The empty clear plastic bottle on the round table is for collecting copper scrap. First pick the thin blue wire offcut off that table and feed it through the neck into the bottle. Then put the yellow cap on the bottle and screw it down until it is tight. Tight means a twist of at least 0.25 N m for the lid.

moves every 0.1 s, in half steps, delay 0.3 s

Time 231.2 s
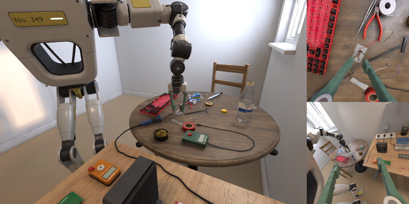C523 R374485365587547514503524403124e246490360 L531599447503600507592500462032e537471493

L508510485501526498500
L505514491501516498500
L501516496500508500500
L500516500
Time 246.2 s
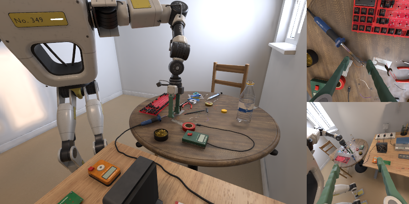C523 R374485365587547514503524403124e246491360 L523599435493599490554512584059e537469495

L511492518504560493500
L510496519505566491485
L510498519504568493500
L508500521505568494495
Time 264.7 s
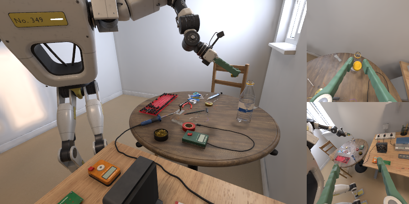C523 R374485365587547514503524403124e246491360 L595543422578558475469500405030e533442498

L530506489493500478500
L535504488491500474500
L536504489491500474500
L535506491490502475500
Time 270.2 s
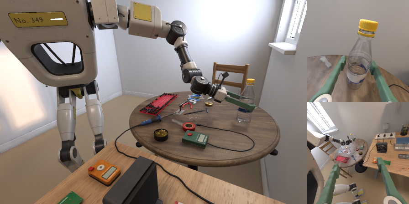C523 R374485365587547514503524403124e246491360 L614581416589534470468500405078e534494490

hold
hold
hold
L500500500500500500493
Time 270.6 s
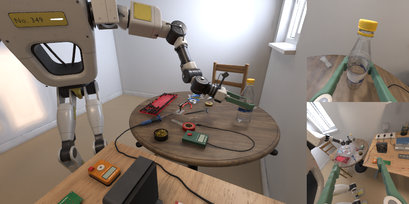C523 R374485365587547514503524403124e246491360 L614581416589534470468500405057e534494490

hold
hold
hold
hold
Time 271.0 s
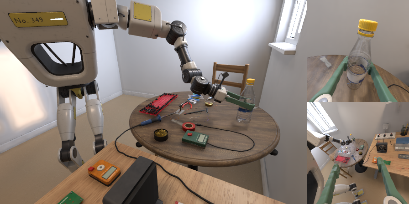C523 R374485365587547514503524403124e246491360 L614581416589534470468500405057e534494490

hold
hold
hold
L500496500500500500508
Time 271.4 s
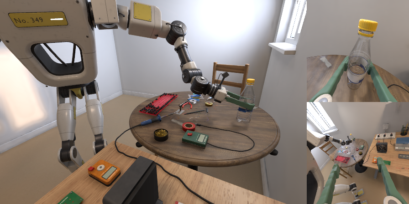C523 R374485365587547514503524403124e246491360 L614581416589534470468500405054e534494490

L498490499
L497482497
L494474498
L490462499
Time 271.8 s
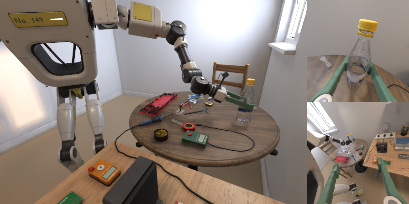C523 R374485365587547514503524403124e246491360 L614581416589534470468500405053e534494490

L481454497
L470452492500502500500
L457454489500506500500
L439460484500508500500
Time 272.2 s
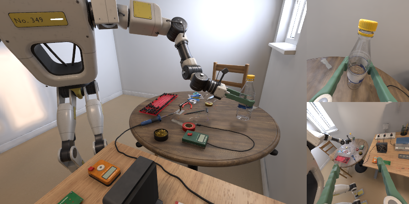C523 R374485365587547514503524403124e246491360 L612575415589534470468500405054e536488491

L426470481500512500500
L413482477501516498500
L405490475498520499500
L397496471498524499500
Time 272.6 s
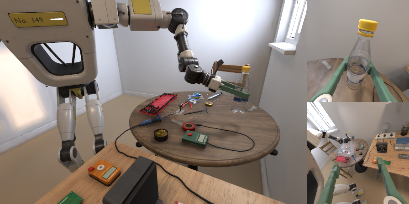C523 R374485365587547514503524403124e246491360 L603565413588535467464500407054e537478492

L396500470498528499500
L393500470498530499500
L392502472498532499500
L392502469498532499500
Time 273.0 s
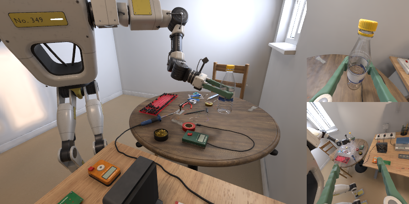C523 R374485365587547514503524403124e246491360 L582563407582535454451500413054e537479493

L392502472498532499500
L392500472498534499500
L390500470500534500500e496518499
L390502470500534500500e497516497
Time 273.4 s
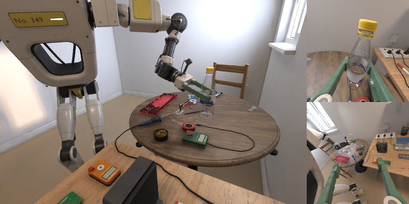C523 R374485365587547514503524403124e246491360 L558563401569535437433500426054e535485494

L392500472500534500500
L391502473499534502500
L389502475499534502500
R500502500497498500500 L388500473500534500500
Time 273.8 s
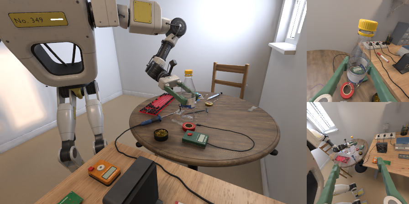C523 R374485365587547514503524403124e246491360 L534562395552535422417501445054e534490495

R500506500493496502500 L389500472500534500500
R503516500485492508500 L391502473499534502500
R506526500477486511471 L389502475499534502500
R507536501467478516500e527464473 L391502473500534500500
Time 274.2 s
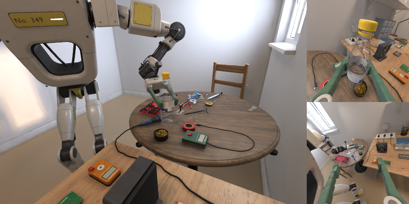C523 R374485365587547514503523403124e247491360 L510562389531535412406500467054e533495495

R509546502459472523460e525436469 L391502473502534501500e493522483
R507552501455466524460e528418468 L389500475502534501500e496520478
R507554501454462526460e534416471 L389502475502534501500
R507554501456460526460e543414472 L389502475502534501500
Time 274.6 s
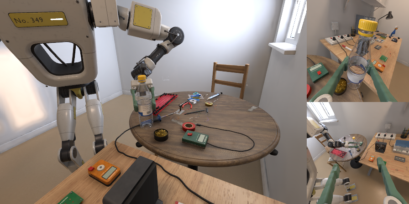C523 R375489365583555514510510401124e251486355 L488563384512534407401500487054e531501495

R508554499458458527464e553414472 L389502478502534501500
R510552501461454527500e565410474 L389502478500534500500
R511548502463452527500e571408480 L391502476500534500500
R519542503466452526500e587410483 L391502476502534501500
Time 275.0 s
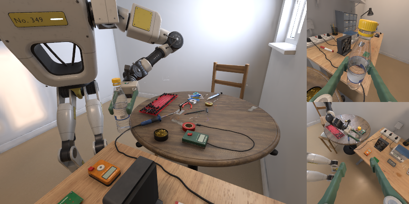C523 R377502365565575512541478412074e258468349 L461562378486534407401500515054e529508490

R526538504469450529500e610418484 L392504477503534500500
R534528503472448529500e620410496 L392502477503534500500
R540524506476446530500e630406510 L394504479503534500500
R544516504479446530500e638414522 L401502480503530500500
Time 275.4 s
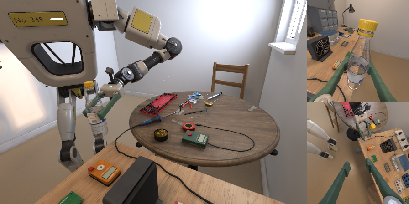C523 R380513365544589509574469441052e274449344 L437562373464533413408500538054e526516482

R546516505483448528500e637436529 L412502482503528500500
R547516507488452526500e629444538 L429502483500524500500
R549516505492460522500e615456542 L444502485500518500500
R543514506494472516500e590478534 L460502491501512498500
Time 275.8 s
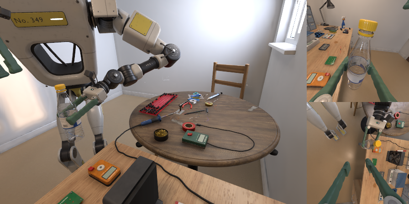C523 R388519366520598505596481482052e303430346 L413562368444534424419500559054e521525468

R533510505496482510500e564492524 L473500495501508498500
R521506503497490503500 L487502497
R510504501
R504502501
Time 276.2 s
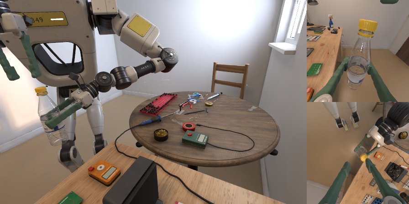C523 R399522367502600501599498513052e328421354 L400562365434534433428500570054e517528457

R502500501500500500500
hold
hold
R500506500
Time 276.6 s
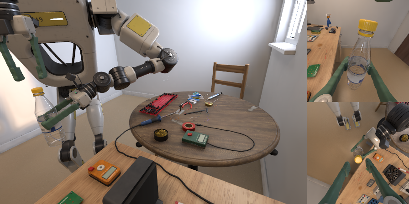C523 R402523368500600500598500517052e333421356 L398563365433534434430500571054e516529456

R500512500
R502520501
R503526503500500500497
R503528503
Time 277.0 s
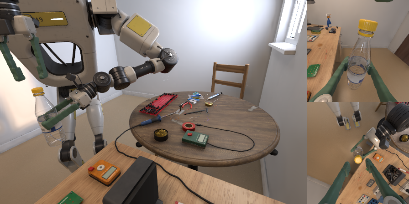C523 R402524368500600500598500517052e334421356 L398563365433534434430500571054e516529456

R502528501500500500496
R500524503
R500520500
R500514500
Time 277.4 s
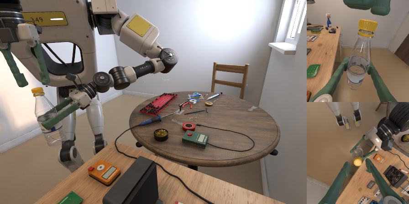C523 R402528368500600500598500517052e335425354 L398563365433535434430500571054e516529456

R500510500
hold
R500500500498500499497
hold
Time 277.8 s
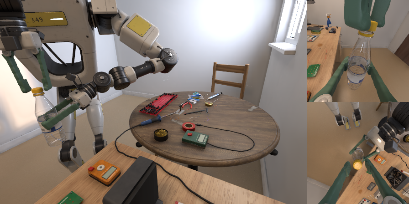C523 R402533369500600500598500517048e336427353 L398563365433534434430500571054e516529456

R500500500500500500500
hold
hold
hold
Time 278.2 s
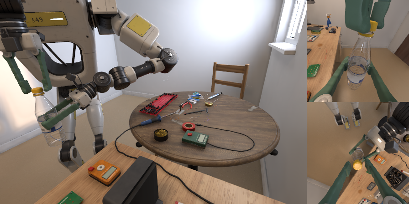C523 R402534369500600500598500517046e336428353 L398563365433534434430500571054e516529456

R500500500500500500460
R500500500500500500460
R500500500500500500462
hold
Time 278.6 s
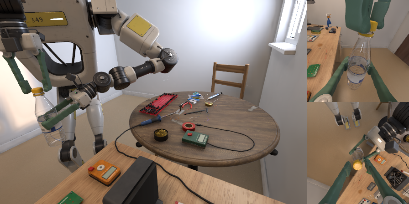C523 R402534369500600500598500517045e336428353 L398563365433534434430500571054e516529456

hold
hold
hold
hold
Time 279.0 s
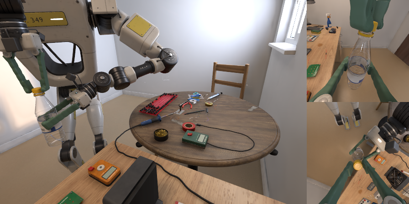C523 R402534369500600500598500517030e336428353 L399563365433534434430500571054e516529456

R500500500500540500500
R500500500500580500500
R501500498500594500500
R498500499500596500500 L500500500
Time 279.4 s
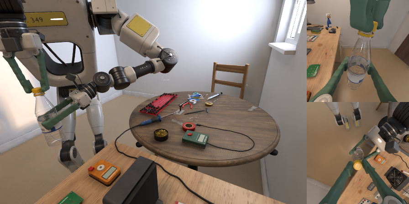C523 R402534369500600500599500517030e336428353 L399563365433534434430500571054e516529456

R500500500500596500500
R500500500500594500500
R500500500500594500500e501514496
R500500500500596500500
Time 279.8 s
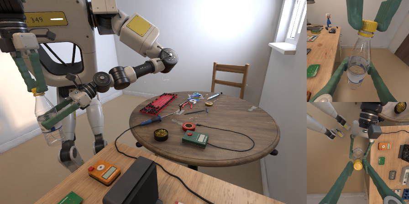C523 R402534368500600500588500453030e336433351 L398563365433535434430500571054e516528456

R500500500500594500500
R499500502500590500500
R499500502502586501500e502490504
R500500500502586501500
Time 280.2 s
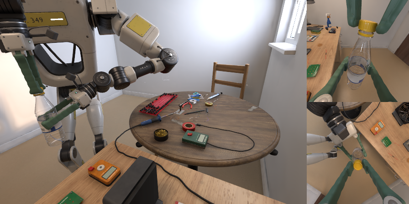C523 R402534368500600500543500410030e336437349 L398563365433534434430500571054e516529456

R499500502500586500500e502500501
R499502502500586500500
R499500502502588501500e502490504
R500500500502590501500
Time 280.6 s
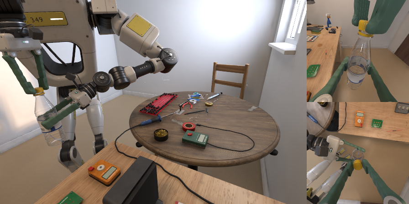C523 R402534368500600500469500405030e336437349 L398562365433534434430500571054e516528456

R500498503502592501500
R500500503500592500500e500514494
R500500500500590500500e500490503
R500500500503588500500e499488504
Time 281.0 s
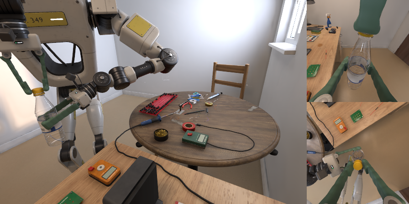C523 R402534368500600500417500445030e336437349 L398563365433534434430501571054e516529456

R500500503503592500500
R500500503500594500500e500506497
R500498500500590500500e500492503
R500500500500586500500e500492503
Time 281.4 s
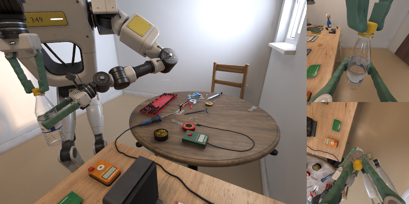C523 R402534368500600500401500510030e336437349 L398563365433534434430501571054e516528456

R499500502500582500500e502484507
R500498500500576500500e502462515
R500500500502574501500e504456520
R500500500502574501500e499474510
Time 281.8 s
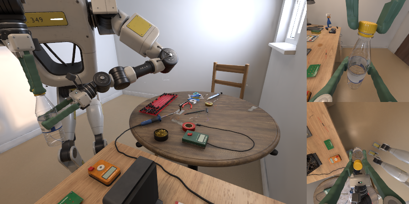C523 R402535368500600500424500565030e336437349 L399563365433534434430500571054e516529456

R500500500500576500500
R498498499500572500500e502494504
R500500500500546500500e501482508
R500498500500520500500
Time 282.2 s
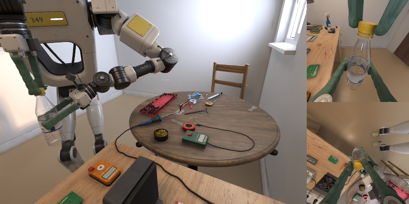C523 R402535369500600500479500598030e336430352 L398563365433535435430500572054e516528455

hold
hold
hold
hold
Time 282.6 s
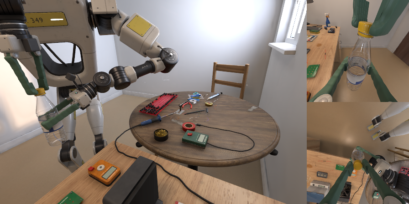C523 R402535369500600500512500599030e336429353 L398563365432535435431500572054e517528455

R500500500500504500504
hold
R498500499499504502522
hold
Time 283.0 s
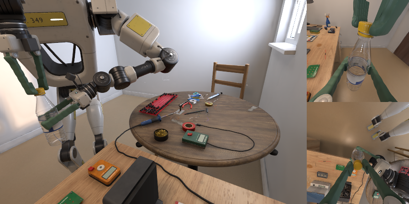C523 R402535369500600500513500599030e336429353 L398563365433535435431500572053e517528455

R502500501
hold
R500496500500500500503
R500490500
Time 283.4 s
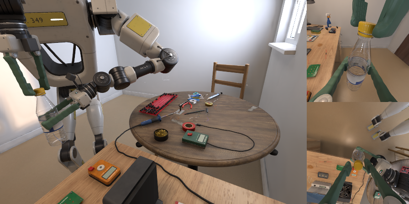C523 R402535368500600500514500599051e336429353 L398563365433535434430500571053e516529456

R498480499501500498504
R494470498498500496500
R486464495494500492504
R475460492491500486500 L504500501
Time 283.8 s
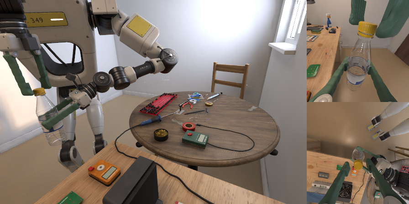C523 R402534368500600500514500599055e336428353 L398563365433534434430500571053e516529456

R465460488487500481504 L514500502503496500500
R454464486484498476500e402474491 L529500507504492498500
R448468484483500471503 L547500510505486497500
R446470482481500470500 L568500514507480498500
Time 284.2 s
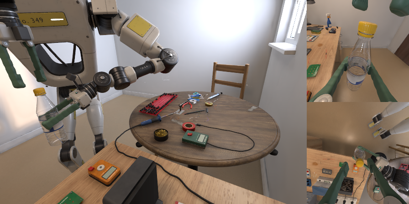C523 R400527368505600497514503599063e328424352 L399563365433534434430500571053e516528456

R448474484481500473500 L586502520510474498500
R457476486484500476500 L601500522511470496500
R467480489487500481500 L611500522512468495500
R477488493492500488500 L613502522511466496500e532444552
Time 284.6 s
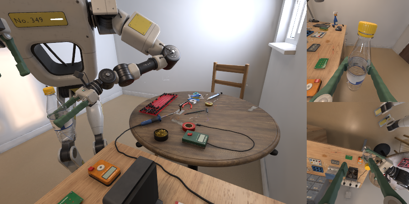C523 R388519364527595482516514598070e305420350 L409563367441539429423498563053e521524463

R487494494495500493500 L614502525510464495500
L615502524510464495500
L615502524508466497500
L614502525505466497500
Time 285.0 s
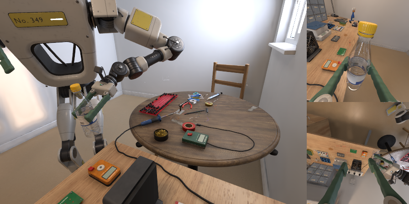C523 R380514361541587473519521596070e288422351 L433563372460547421410495543053e528513475

L612500524507464495500
L615500524507462495500
L614502525504464495500
L614502525503464497500
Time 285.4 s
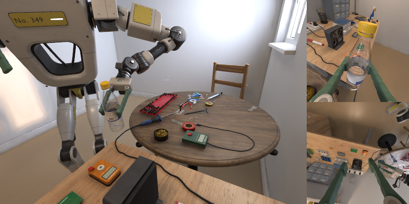C523 R380514361542586472519521596070e286422351 L455563377479552417402496522053e533500485

L615500524501462496500
L615498524502464494500
L593500521501470496500
L546500511500484497500
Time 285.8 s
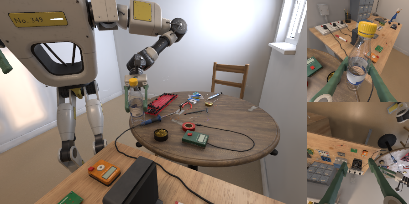C523 R380514361542587472519521596070e287422351 L480564383503556417400498495053e535490491

hold
L498502499
hold
L522500506500494500500
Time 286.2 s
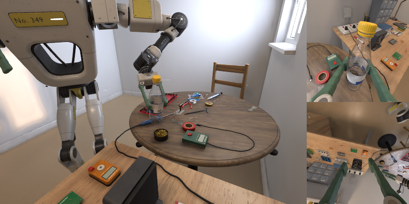C523 R380514361542587472519521596070e287422351 L501563388523557421404500472053e536484493

L566500515500480497500
L602500523498468496500
L615498526498464496500
L617498528497464495500
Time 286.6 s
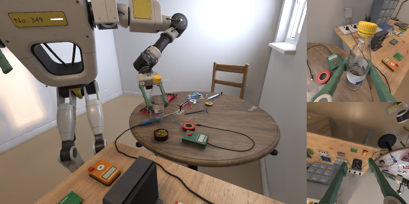C523 R380514361542587472519521596070e287422351 L503564388526557422405501469053e536484493

L614498528495464493500
L611498528495464493500
L611500528495464493500
L614500528494464492500
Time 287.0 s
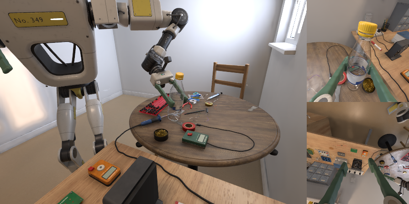C523 R380514361542587472519521596070e287422351 L527563394546554430415503447053e537478493

L614498528494464492500
L612498527494466492500
L611498528492468491500
L610498530492470491500
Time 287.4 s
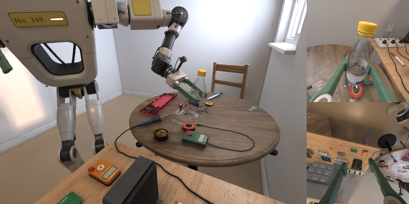C523 R380514361542587472519521596070e287422351 L552563400566549442432504426053e537477493

L610498530494474492500
L608500528494478495500
L607504527495482496500
L598512525495486496500
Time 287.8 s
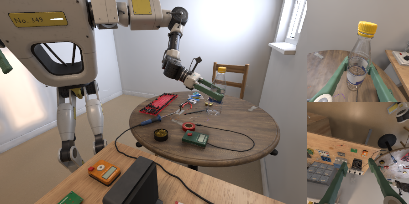C523 R380514361542587472519521596070e287422351 L577563406581541457452503412053e537477493

L587526523497490497500
L572540518e498528490
L555548513500498500500
L537552509
